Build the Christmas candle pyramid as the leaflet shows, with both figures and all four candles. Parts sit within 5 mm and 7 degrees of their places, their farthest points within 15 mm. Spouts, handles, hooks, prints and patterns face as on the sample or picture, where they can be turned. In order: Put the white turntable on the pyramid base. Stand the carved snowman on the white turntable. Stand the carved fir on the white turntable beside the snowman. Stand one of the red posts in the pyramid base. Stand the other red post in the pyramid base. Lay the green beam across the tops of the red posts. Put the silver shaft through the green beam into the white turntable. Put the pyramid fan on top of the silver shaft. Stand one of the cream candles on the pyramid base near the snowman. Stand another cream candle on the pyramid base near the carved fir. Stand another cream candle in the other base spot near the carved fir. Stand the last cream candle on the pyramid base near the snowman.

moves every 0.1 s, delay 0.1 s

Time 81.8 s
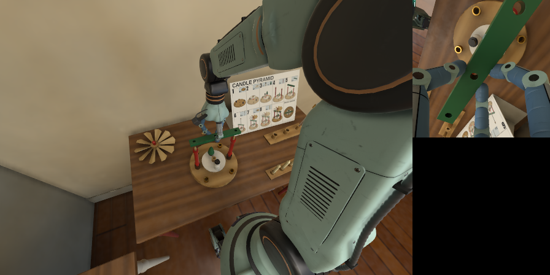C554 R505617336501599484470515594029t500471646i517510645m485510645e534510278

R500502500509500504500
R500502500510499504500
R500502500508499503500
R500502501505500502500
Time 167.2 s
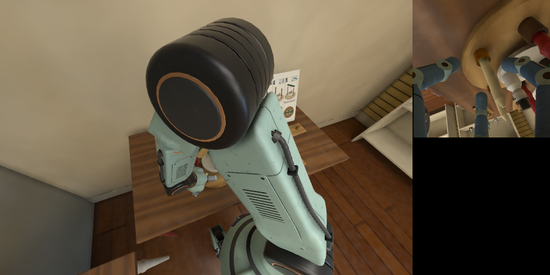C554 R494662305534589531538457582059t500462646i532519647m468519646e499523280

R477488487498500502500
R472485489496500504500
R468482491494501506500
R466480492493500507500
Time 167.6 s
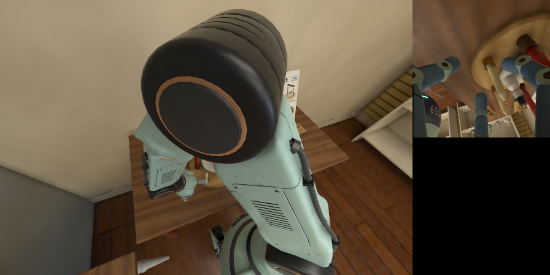C554 R482655299529592526541464584060t500462647i533519647m467519646e502520275

R469481494494500507500
R476485495496500505500
R484490496497500503500
R490494498498500502500
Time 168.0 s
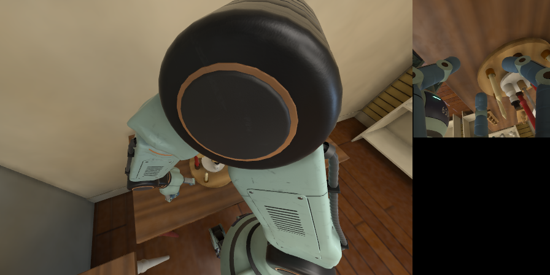C554 R470648297522596519543473586060t500462647i533519647m467519646e505517273

hold
R499500500
hold
hold
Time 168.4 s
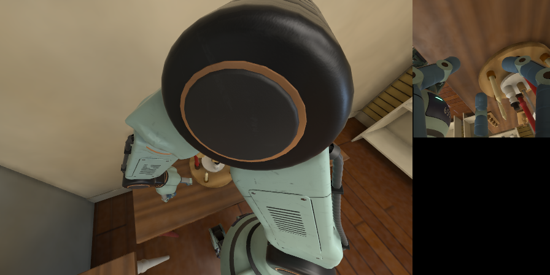C554 R469648296521596519543474586060t500462647i533519647m467519646e506517273

hold
hold
hold
hold
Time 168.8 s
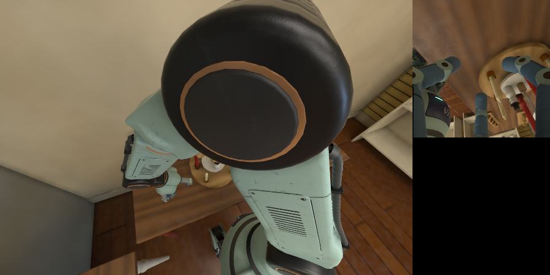C554 R469648296521596519543474586060t500462647i533519647m467519646e506517273

hold
hold
hold
hold
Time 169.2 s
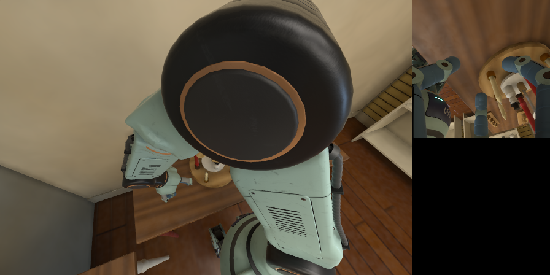C554 R469648296521596519543474586060t500462647i533519647m467519646e506517273

done
